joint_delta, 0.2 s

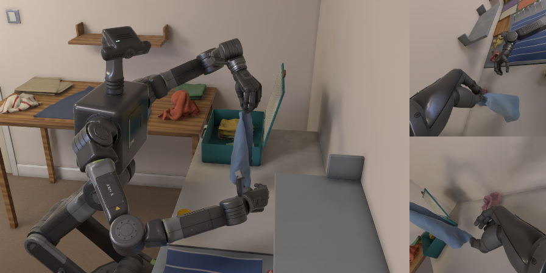R joints 51 43 -47 87 120 -50 20, 517 -86 153, -38 88 -28, 93 36 -11, 30, tips 15 24 124, 21 69 125, 4 69 125, -13 70 122, -27 71 109. L joints 113 45 -75 106 97 -73 20, 470 96 355, 6 -6 -100, -69 72 -9, 0, tips 14 -41 125, 22 -50 126, 8 -51 126, -13 -47 121, -28 -49 109. Torso joints 243. Base. Camera 644 -1337 951, -20 88 -44, 98 22 0

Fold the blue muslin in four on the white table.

R525461491445511452482501t500501500i500500500m500500500r500500500l500500500 L488499510480563503395500t506458476i496524488m496513493r500500500l500500500 T501 B500500500
